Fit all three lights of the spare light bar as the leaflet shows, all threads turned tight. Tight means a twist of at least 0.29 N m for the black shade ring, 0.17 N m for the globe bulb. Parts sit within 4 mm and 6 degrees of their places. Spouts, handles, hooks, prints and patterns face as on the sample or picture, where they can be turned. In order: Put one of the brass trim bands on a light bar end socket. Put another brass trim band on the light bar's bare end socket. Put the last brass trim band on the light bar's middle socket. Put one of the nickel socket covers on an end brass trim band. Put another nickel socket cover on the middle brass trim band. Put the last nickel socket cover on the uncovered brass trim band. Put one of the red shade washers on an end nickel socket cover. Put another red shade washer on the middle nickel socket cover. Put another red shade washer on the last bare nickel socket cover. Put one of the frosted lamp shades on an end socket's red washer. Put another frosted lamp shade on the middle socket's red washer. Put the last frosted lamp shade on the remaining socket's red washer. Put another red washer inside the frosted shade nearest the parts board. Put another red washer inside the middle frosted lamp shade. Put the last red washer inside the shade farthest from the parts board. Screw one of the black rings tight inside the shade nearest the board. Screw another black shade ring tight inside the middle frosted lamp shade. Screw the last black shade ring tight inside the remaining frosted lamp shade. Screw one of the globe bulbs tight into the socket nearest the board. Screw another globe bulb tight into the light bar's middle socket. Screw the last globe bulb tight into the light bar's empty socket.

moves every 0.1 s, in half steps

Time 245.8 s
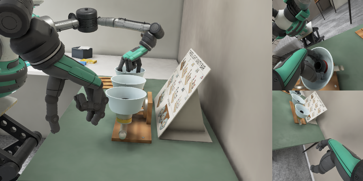C518 R477554373500600500576500565062t514508624i523585625m506585626r490540566l478539560e385539357 L501577553501600500597499523043t516483625i524425626m506425625r490457556l478458551e450525585

L498504502500610500500t502478495e514442453
L498502502502586500500e507458470
L500502502502546500500
hold
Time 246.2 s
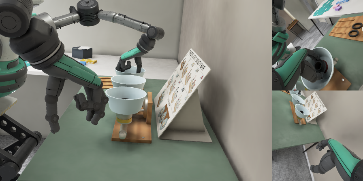C518 R477553373500600500576500565062t514508624i523585625m506585626r490540566l478539560e385539357 L501577553500600500594500465043t516484624i524425626m506426625r490457556l478458551e453517579

hold
hold
L500502502500496500500t500488498i499506499m500505499
L500502502500494500500t501500500i500501500m500501500
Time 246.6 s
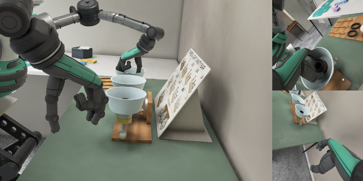C518 R477553373500600500576500565062t514508624i523585625m506585626r490540566l478539560e385539357 L501577553500600500594500465044t516484624i524425626m506426625r490457556l478458551e453517579

L500502502500494500500t500501500i500499500m500499500
L500502500500492500500t501501500i500498500m500498500
L500492500500486500500t501501500i500498500m500498500e498492498
L500484500500476500500t501502500i500497500m500497500e496484496
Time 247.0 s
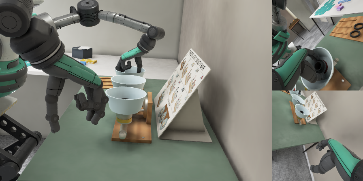C518 R477553373500600500576500565062t514508624i523585625m506585626r490540566l478539560e385539357 L501576553500600500596500471048t516487624i524423626m506423626r490457556l478458551e453517579

L500486500500444500500t500503500i500496500m500495500r500501504l500502502e490488504
L498496500500410500500t500501500l501503503e487504521
L500502502500392500500t499500500r500502507l501502505
L500504502500388500500l501500504e464528559
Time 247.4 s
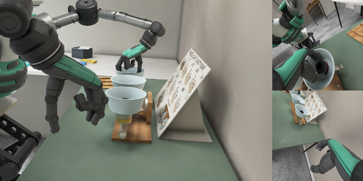C518 R477554373500600500576500565062t514508624i523585625m506585626r490540566l478539560e385539357 L501575553500600501597500525054t516488624i524419626m506419626r490459561l479461555e450517582

L500500500500388498500r500499503l500500503
L498500500498388498500r500500502e439530574
L498502500498388500500r500500502l500500502
L500502502498388500500
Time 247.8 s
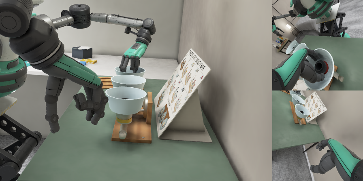C518 R477553373500600500576500565062t514508624i523585625m506585626r490540566l478539560e385539357 L501575553500600501558499581054t515488624i524419626m506419626r490459564l478461558e439523597

L500498500500388498500r500501501l501500502
L498498500500388498500r500501501
L498500500500388498500
L498502498500388498500
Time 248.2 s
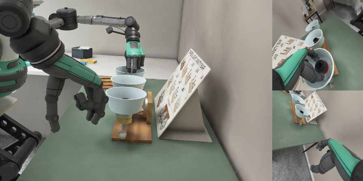C518 R477553373500600500576500565062t514508624i523585625m506585626r490540566l478539560e385539357 L501574554499600501472499596054t515488624i524419626m506419626r490460566l479461560e421529608

L500500498500392498500
L500500498500398498500
L500500498500400498500
L500500498500398498500
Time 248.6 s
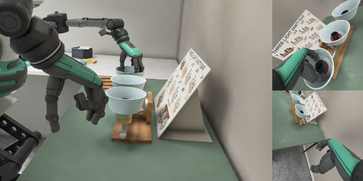C518 R477553373500600500576500565062t514508624i523585625m506585626r490540566l478539560e385539357 L501574553499600500414499552054t515488624i524419626m506419626r490460566l479461560e410534612

L500500498500396500500
L500502498500392500500
L500502500502388500500
L500502500502388500500
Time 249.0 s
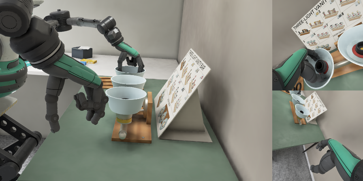C518 R477553373500600500576500565062t514508624i523585625m506585626r490540566l478539560e385539357 L501574553500600499402500478054t515488624i524419626m506419626r490460566l479461560e417530610

L502502500502388502500e590438448
L502502500502388502500
L500502500502386502500e587442428
L498504500502386502500
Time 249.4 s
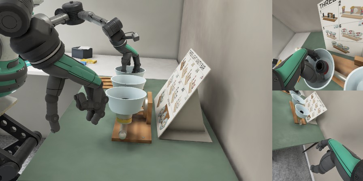C518 R477553373500600500576500565062t514508624i523585625m506585626r490540566l478539560e385539357 L501574553501600499447499415054t515488624i524419626m506419626r490460566l479461560e434519598

L500502500502388504500e571472429
L498502500502388504500e559468428
L498500500502388502500e547466430
L498500500502388502500e536468437
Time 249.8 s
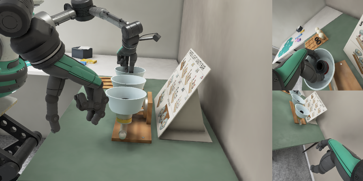C518 R477553373500600500576500565062t514508624i523585625m506585626r490540566l478539560e385539357 L501574553501600500525500403054t515488624i524419626m506419626r490460566l479461560e446512584

L500500500500416502500e522478455
L502500500500460500500
L500502500500490500500
hold
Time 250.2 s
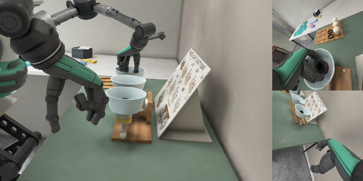C518 R477553373500600500576500565062t514508624i523585625m506585626r490540566l478539560e385539357 L501574553500600500559500419054t515488624i524419626m506419626r490460566l479461560e449510578

Lt500499500i500501500m500501500
L500510500500502500500t500495500i500505500m500505500
L500522500500504500500
L498524502500506500500t500495500i500505500m500506500
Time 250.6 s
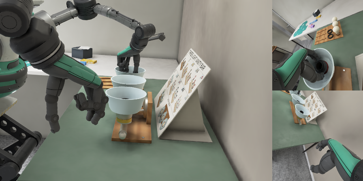C518 R477553373500600500576500565062t514508624i523585625m506585626r490540566l478539560e385539357 L501575553500600500559500419049t515485624i524422626m506422626r490460566l479461560e450511579

L498514502500508500500t500501500i500506500m500506500
L498506500500510500500t500496499i500503499m500502499
L500504500500516500500t500486498i499505499m500504498r500499498l500500498
L500504500500542500500t501477496i499508498m500507497r500500497e486488511
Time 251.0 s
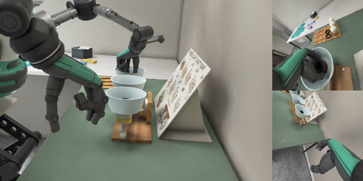C518 R477553373500600500576500565062t514508624i523585625m506585626r490540566l478539560e385539357 L501577553500600500552500414045t516485624i524425625m506425625r490460566l479461559e449511579

L500504500500578500500t501477496i499509499m500509498r500500497l501500497
L498504500498604500500t501477496i499511499m500510498r500500497e458484540
L498504502498612500500i499511498r500500497l501499497
L498504500500612500500r500500497
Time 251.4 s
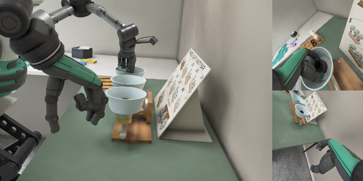C518 R477554373500600500576500565062t514508624i523585625m506585626r490540566l478539560e385539357 L501577553500600500489500401043t516483624i524425626m506425625r490460562l479461556e442509587

L498506498500610500500t500478495r500500497l500500498e433546583
L498506498498612500500r500499497l500500498e425576589
L498504500498612500500e417590583
L498504500498612500500t500479496i498512498m500511497r500499498l500499498
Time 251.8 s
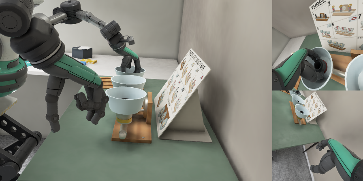C518 R477553373500600500576500565062t514508624i523585625m506585626r490540566l478539560e385539357 L501577553500600500421500439043t516482624i524424625m506424625r490459558l479460553e427521603

L498504500498610500500
L498504500498610500500
L496504500498608500500r499499499l500499499
L498504500496606500500
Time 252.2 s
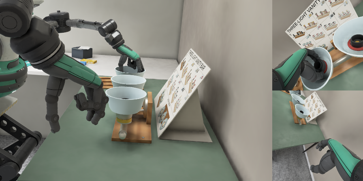C518 R477553373500600500576500565062t514508624i523585625m506585626r490540566l478539560e385539357 L501577553500600501401499512043t515482624i524424625m506424625r490459557l478459552e412533611

L498504500496602500500
L498504502496600500500m500512497r500499499
L498504502498600500500
L498504500498602502500
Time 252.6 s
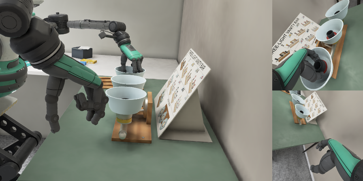C518 R477553373500600500576500565062t514508624i523585625m506585626r490540566l478539560e385539357 L501577553501600501434500575043t515482624i524424625m506424625r490458556l478459551e413534611

L498504500498606502500e567474477
L500504500498610502500
L498504500498612502500
L498504500500612502500e594478446
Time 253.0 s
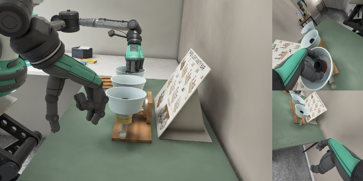C518 R477553373500600500576500565062t514508624i523585625m506585626r490540566l478539560e385538357 L501577553501600500495500600043t514482624i524424625m506424625r490457556l478459551e428530605

L500504500500612502500
L500504500500612502500
L498504500500612502500e573486433
L498504500500612500500e560478436
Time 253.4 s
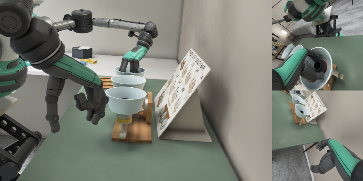C518 R477553373500600500576500565062t514508624i523585625m506585626r490540566l478539560e385539357 L501578553500600499575500566043t515483624i524425625m506425625r490457556l478459551e445527593

L498504500502612500500
L498504500502612500500e534472449
L500504500502612502500e524450449
L498504500502602502500e510448460
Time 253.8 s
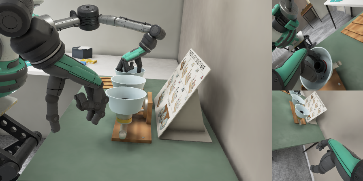C518 R477553373500600500576500565062t514508624i523585625m506585626r490540566l478539560e385539357 L501578553501600499600499493043t515483625i524425625m506425625r490457556l478459551e452521582

L498504500502564502500
hold
L500504502500504500500
Lt499478495i499510498m500509498
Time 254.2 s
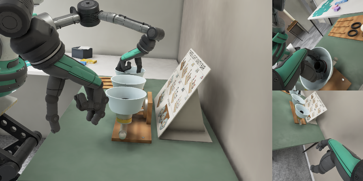C518 R477553373500600500576500565062t514508624i523585625m506585626r490540566l478539560e385538357 L501578553500600500594500465043t516483625i524426625m506425625r490457556l478459551e453518579

hold
Lt500484497i499507499m500507498
L498504500502498500500t500495500i500502500m500502500
L498504500502496500500t501501500i500499500m500499500
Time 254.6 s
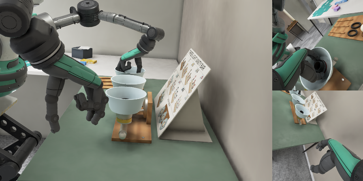C518 R477553373500600500576500565062t514508624i523585625m506585626r490540566l478539560e385538357 L501578553500600500594500465044t515484624i524425626m506425625r490457556l478459551e453518579

L500504500500494500500t501501500i500498500
L500500500500492500500t500501500i500498500m500498500
L500488500500486500500t500502500i500497500m500497500e498488496
L500480500500472500500t500503500i500496500m500495500r500501502l500501501e492478496
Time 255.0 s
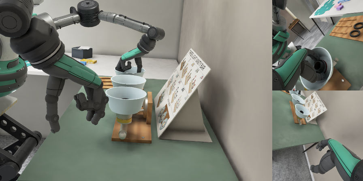C518 R477553373500600500576500565062t514508624i523585625m506585626r490540566l478539560e385539357 L501578553500600500595500469048t515487625i524423626m506423625r490457556l478459551e453517579

L500484500500438500500r500501504l500501503e492492506
L500494500500408500500t500501500i500498500m500498500e483502523
L500502502500392500500t500499500r500501506l501501505
L500502502500388500500e464522557
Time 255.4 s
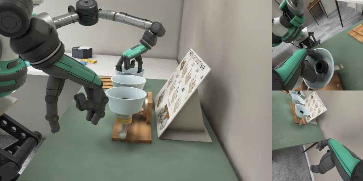C518 R477553373500600500576500565062t514508624i523585625m506585626r490540566l478539560e385539357 L501575553500600500596500527054t515489625i524420626m506419625r490459561l478460555e450517583

L498502502500388500500r500501505l500500503e447532572
L498502500500388500500r500500502l500500502e437536577
L498502502500388500500r500500502
L500498502500388498500
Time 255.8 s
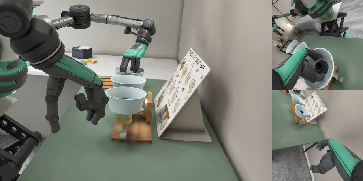C518 R477553373500600500576500565062t514508624i523585625m506585626r490540566l478539560e385539357 L501575553499600501548500588054t515488625i524420626m506419625r490460565l478460558e438524597

L498498500500388498500l501500501
L498500500500388498500
L500500500500388498500e412524544
L500500500500390498500
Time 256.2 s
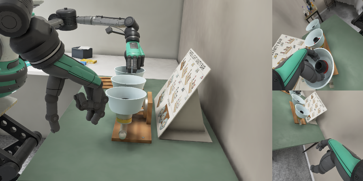C518 R477553373500600500576500565062t514508624i523585625m506585626r490540566l478539560e385539357 L501575554499600501470499595054t515488625i524419626m506419625r490460566l479460559e420529608

L500500498500394498500
L498502498500396498500
L500500498500398498500
L500500498500398498500
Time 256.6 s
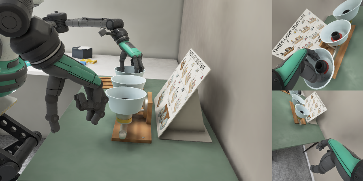C518 R477553373500600500576500565062t514508624i523585625m506585626r490540566l478539560e385538357 L501574553499600500413499550054t515488625i524419626m506419625r490460566l479460559e410533612

L500500498500396500500
L500502498502392500500
L502502500502388500500e565448471
L502502500502388500500
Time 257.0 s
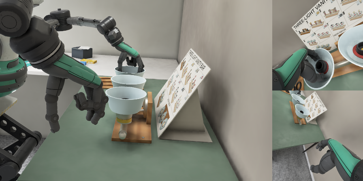C518 R477553373500600500576500565062t514508624i523585625m506585626r490540566l478539560e385539357 L501574553500600500401500486054t515488625i524419626m506419625r490460566l479460559e417528609

L500502502502388500500e586434447
L500502500502388502500
L500500500502386502500e587444426
L500502500502386504500e579452423
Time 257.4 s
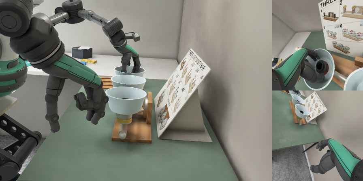C518 R477553373500600500576500565062t514508624i523585625m506585626r490540566l478539560e385539357 L501574553501600499449500414054t515488625i524419626m506419625r490460566l479460559e434517598

L500502500502388504500
L498502500502388502500e560486436
L498502500502388502500e548480436
L498502500502390502500e536476441
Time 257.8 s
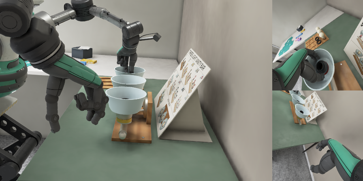C518 R477553373500600500576500565062t514508624i523585625m506585626r490540566l478539560e385539357 L501574553500600500527500404054t515488625i524419626m506419625r490460566l479460559e446512584

L500500500500420502500e522484459
L500500500500462500500
hold
hold
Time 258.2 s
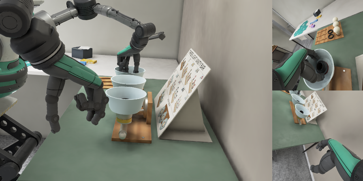C518 R477553373500600500576500565062t514508624i523585625m506585626r490540566l478539560e385539357 L501574553500600500559500420054t515488625i524419626m506419625r490460566l479460559e449510579

L498516500500504500500t500499500i500501500m500501500
L500528500500506500500t500495500i500505500m500505500
L500526500500508500500
L500510500500508500500t499500500i500505500m501505500
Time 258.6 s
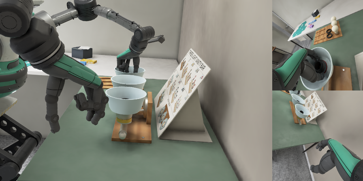C518 R477553373500600500576500565062t514508624i523585625m506585626r490540566l478539560e385539357 L501577553500600500556500417047t515485625i524423626m506423625r490460566l479460559e450511579

L498504502500512500500i500506500m501505500
L498502502500524500500i500501500m500505500
L500502500498556500500t500493499i499501499m500501499e481484515
L500502498498590500500t501485498i499503499m500502498r500500497l500500498
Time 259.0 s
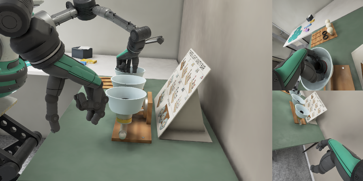C518 R477553373500600500576500565062t514508624i523585625m506585626r490540566l478539560e385539357 L501578553500600500538500408046t515487624i524425625m506426626r490460566l479460559e448510581

L498502498500608500500t501481497i499507499m500506498
L498502500500612500500t500484498r500500497l501500497e444498556
L498502500500612500500t499484497i499510498m500509498r500500497e437526573
L498502500498612500500t499484498r500500497l501500498e429560585
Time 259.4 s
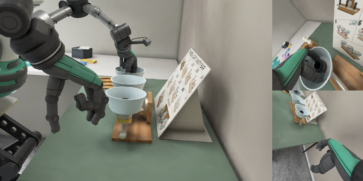C518 R477553373500600500576500565062t514508624i523585625m506585626r490540566l478539560e385539357 L501578553500600500462500408044t517484624i524425625m506425625r490460562l479460556e437511592

L498502498498610500500t499485498r500500497l500500498e421580587
L498502498498610498500
L496502500498612498500i499510499r500499497l500500498
L496502500498612498500
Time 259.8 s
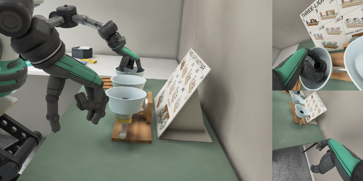C518 R477553373500600500576500565062t514508624i523585625m506585626r490540566l478539560e385539357 L501578553499600500407500462044t516483624i524424625m507424625r490460559l479460554e421526608

L498502500498610500500r500499498l500499498
L498502500498606500500
L498502500498604500500r499499498
L498502500498602500500
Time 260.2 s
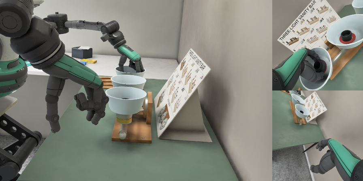C518 R477553373500600500576500565062t514508624i523585625m506585626r490540566l478539560e385539357 L501578553500600501407499537044t515483624i524425626m507424625r490459557l479459552e411535612

L498502500498602500500r500499499l500499499
L498502502496602500500
L498502502496604502500
L500502500498606502500
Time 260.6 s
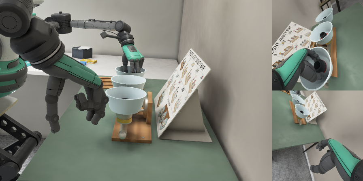C518 R477553373500600500576500565062t514508624i523585625m506585626r490540566l478539560e385539357 L501578553501600501456500590044t515483624i524425626m507424625r490458556l478458551e417533610

L500502500498586502500e565478473
L500502500498546500500
hold
hold
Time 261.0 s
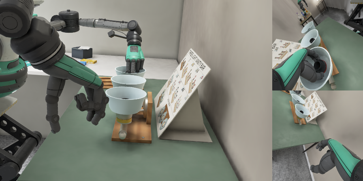C518 R477553373500600500576500565062t514508624i523585625m506585626r490540566l478539560e385539357 L501578553501600500494500600044t515484625i524425626m507425625r490458556l478458551e425530606

hold
L498502502500544502500t502478495i499512497m499512496r499499500
L498502500500582500500t503476495i499513497m499513496
L500502500500566500500
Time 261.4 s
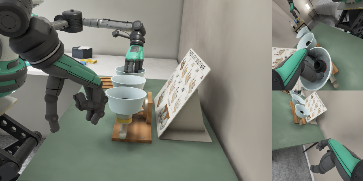C518 R477553373500600500576500565062t514508624i523585625m506585626r490540566l478539560e385539357 L501578553500600500522500598043t515483624i524426625m506425625r490457556l478458551e432530603

L500500500500526500500
hold
hold
L498502500500544500500e531486475
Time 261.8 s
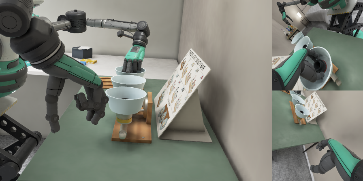C518 R477553373500600500576500565062t514508624i523585625m506585626r490540566l478539560e385539357 L501578553500600500533500594043t516483624i524426625m506425625r490457556l478458551e435529601

L498502500500582500500
L498502500500566502500
L498502500500526502500
Lt500475495
